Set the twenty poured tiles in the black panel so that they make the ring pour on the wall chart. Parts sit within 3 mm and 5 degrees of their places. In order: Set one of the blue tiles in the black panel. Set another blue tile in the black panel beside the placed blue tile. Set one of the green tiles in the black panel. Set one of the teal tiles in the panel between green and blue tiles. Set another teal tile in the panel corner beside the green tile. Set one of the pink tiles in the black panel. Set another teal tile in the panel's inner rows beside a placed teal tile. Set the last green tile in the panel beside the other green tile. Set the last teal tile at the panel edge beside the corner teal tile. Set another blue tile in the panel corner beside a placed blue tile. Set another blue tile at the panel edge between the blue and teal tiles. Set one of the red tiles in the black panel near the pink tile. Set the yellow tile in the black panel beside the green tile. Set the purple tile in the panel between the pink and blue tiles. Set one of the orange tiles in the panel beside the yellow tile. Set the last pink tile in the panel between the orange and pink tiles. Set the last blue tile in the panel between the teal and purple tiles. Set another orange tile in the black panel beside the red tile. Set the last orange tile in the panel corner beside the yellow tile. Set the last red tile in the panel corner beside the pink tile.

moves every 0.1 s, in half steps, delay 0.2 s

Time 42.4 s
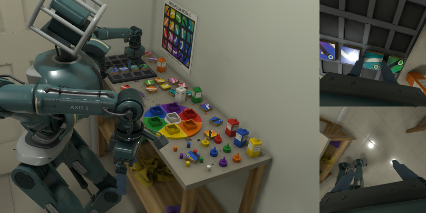C532 R488660416499600500483500401110e413606415 L475726710500600500590500544047e419660661

L500502500500500502506
hold
hold
hold
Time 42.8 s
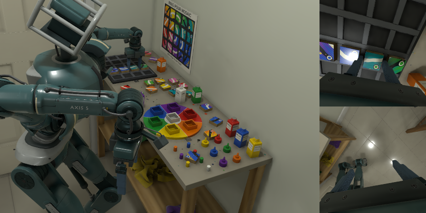C532 R488660416499600500483500401110e413606415 L475726710499600500590501544053e420660661

hold
L500484500
L507468494500500498507e496502499
L535458474
L569458449500498500500
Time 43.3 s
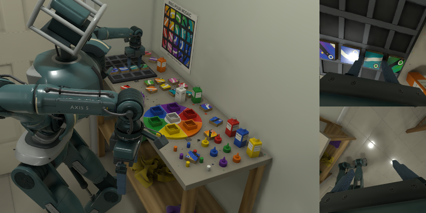C532 R488660416500600500483500401110e413605415 L475723710500600500590500544055e419660661

L594466431500496500500
L606476423500494500500e549498508
L610484418e563500509
L610488418500496500500e573498507
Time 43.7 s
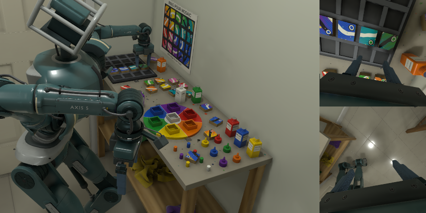C532 R488660416499600500483500401110e413606414 L493715697500600501588500547060e426659662

L610492418500494498500
L611496417
L611500417498496498500
L610504418498494500500
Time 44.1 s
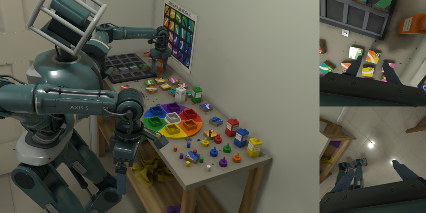C532 R488660416500600500483500401110e413606415 L517713679500600501587500550060e443657663

L610508418
L606512421500496498500
L595516427500496498500
Re500500500 L578520441500496498500e577496466
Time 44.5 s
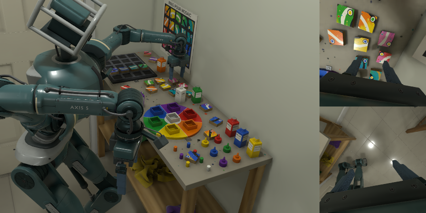C532 R488660416499600500483500401110e413606415 L540715662500600500585500553060e465657659

L551520463
L528518480
L511512492500500500500
L504504499
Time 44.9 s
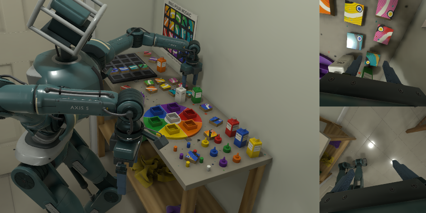C532 R488660416500600500483500401110e413606415 L552719652500600500584500554060e478657653

hold
hold
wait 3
L500520498
L499538496
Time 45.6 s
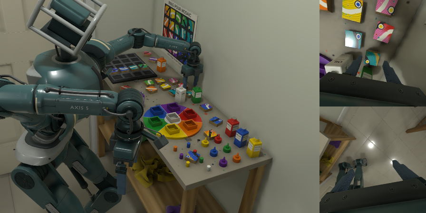C532 R488660416499600500483500401110e413606415 L553719652500600500584500554060e478657652

L500542498
L500532500
L500520500
L500510500500500500480
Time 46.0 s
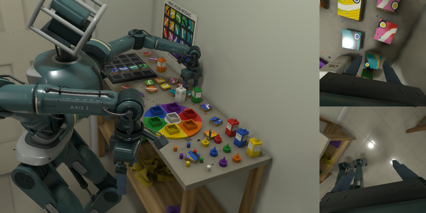C532 R488660416499600500483500401110e413606415 L553726652500600500584500554060e479659652

L500506500
hold
hold
hold
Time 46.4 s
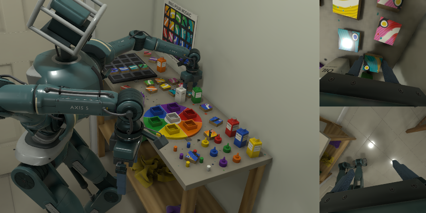C532 R488660416500600500483500401110e413606415 L553728652500600500584500554048e479659652

L500500500500500500492
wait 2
L500486500
L496468503500502500500
L481450518500516500500
L463442536500534500500
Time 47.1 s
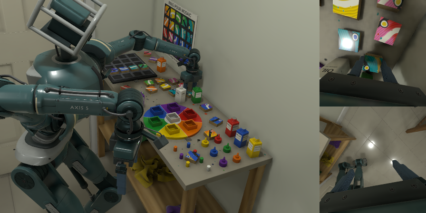C532 R488660416499600500483500401110e413606415 L553726652500600500584500554047e478658652

L440452555500550500500
L426466568500562502500
L422478576500568502500
L420484578500570502500
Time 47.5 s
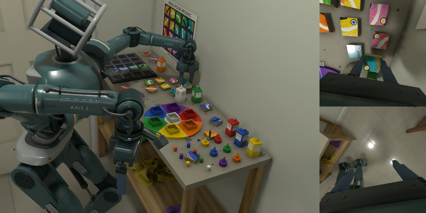C532 R488660416499600500483500401110e413606415 L543716661500600500596500528047e466657658

L418490576500570502500
L418494576500572502500
L418498576500572502500
L420500576500572502500
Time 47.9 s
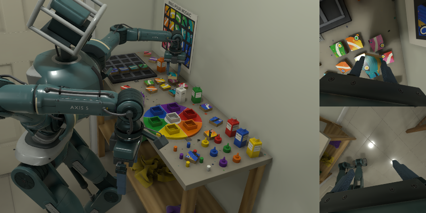C532 R488660416499600500483500401110e413606415 L526713677500600500597500477047e450657663

Re500500500 L420504578500572502500e446508503
L420508576500570502500e453510502
L430514566498562500500e461506500
L440518555500552500500e471500500
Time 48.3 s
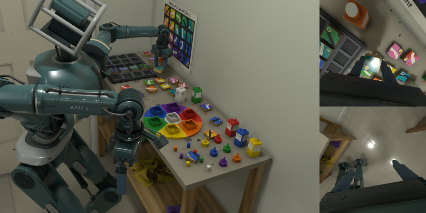C532 R488660416500600500483500401110e413606415 L508714694500600500572500431047e438658663

L461520537500536502500e483504497
L478518521500520502500e494502499
L494510509
L498504502
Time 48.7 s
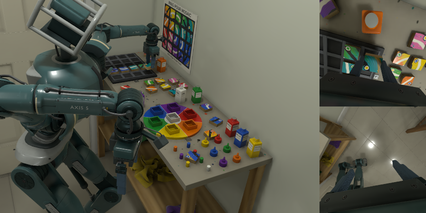C532 R488660416500600500483500401110e413606415 L497718704500600500546500411047e434659663

hold
hold
hold
hold
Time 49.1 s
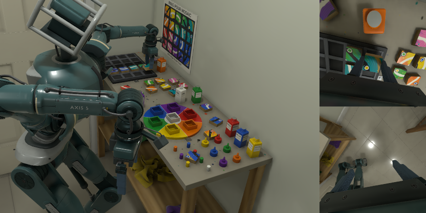C532 R488660416499600500483500401110e413606415 L497719705500600500545500410047e435658663

hold
L500512500
L500526500502502498500
L500530500
L500526500500500500500
L500520500
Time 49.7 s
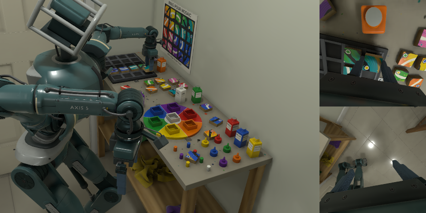C532 R488660416499600500483500401110e413606415 L497723705501600500544500410047e434659663

L500514498
L498508500
L500502500500500500510
L500502500500500500506
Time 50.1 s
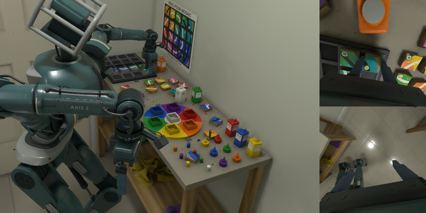C532 R488660416500600500483500401110e413606415 L497726705501600500544500410047e435659663

hold
hold
hold
hold
L500486500
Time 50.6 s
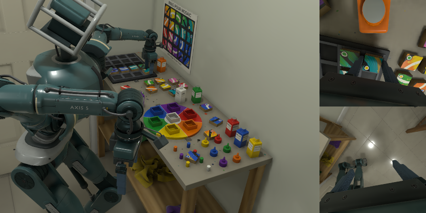C532 R488660416499600500483500401110e413606415 L497726705501600500544500410053e435659663

L504472499500504500507
L522464487500526500500
L546464474500552502500
L562472465500570502500
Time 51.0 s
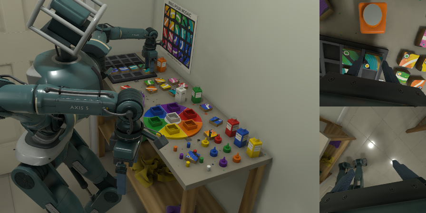C532 R488660416500600500483500401110e413606415 L498721704501600500537500407060e435658663

L569482461498578502500
L571490459498582502500
L571494459500582500500
L571500459500584500500
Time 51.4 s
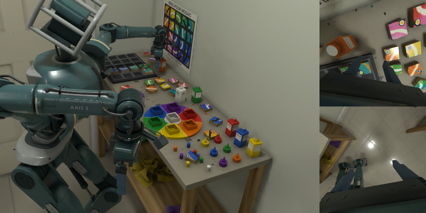C532 R488660416499600500483500401110e413606415 L513717696500600500482500402060e445657663

L571504459500582500500
L564508464500572500500
L553512471500560500500
L535514480500542500500
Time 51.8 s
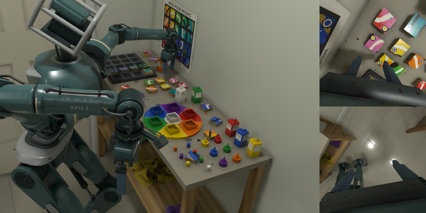C532 R488660416499600500483500401110e413606415 L527717687500600500430500428060e457657661

L520514488500524500500
L507508494500510500500
hold
hold
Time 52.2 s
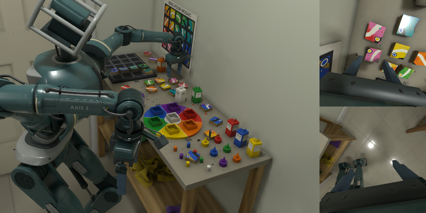C532 R488660416499600500483500401110e413606415 L533720684500600500416500445060e462657660

hold
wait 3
L500520502
L501540504
L500542502
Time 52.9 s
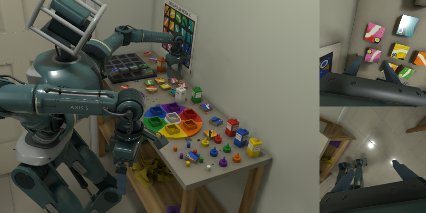C532 R488660416500600500483500401110e413606415 L533720684501600500416501445060e462658660

L498532500
L500520500
L500512500500502500480
hold
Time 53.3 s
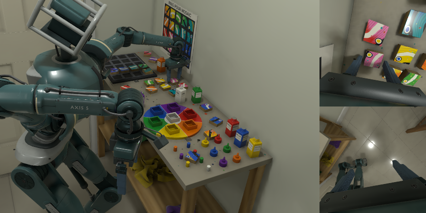C532 R488660416500600500483500401110e413606415 L532728684500600500417500445060e463659659

hold
hold
hold
hold
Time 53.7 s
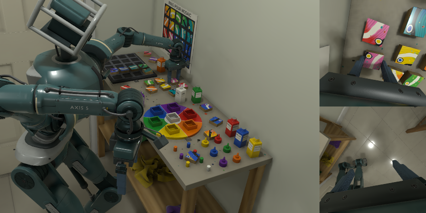C532 R488660416500600500483500401110e413606415 L533729684500600500416500446047e463659659

L500500500500500500492
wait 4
L500484500
L496466501500496500500
L475450509500478500500
L451442520500456500500
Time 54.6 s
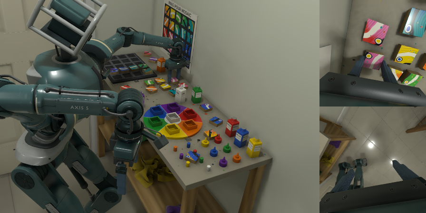C532 R488660416499600500483500401110e413606415 L532725684500600500417500445047e462658660

L427450532500436500500
L412464537500422500500
L404476538500416498500
L402484539500414498500e416500507
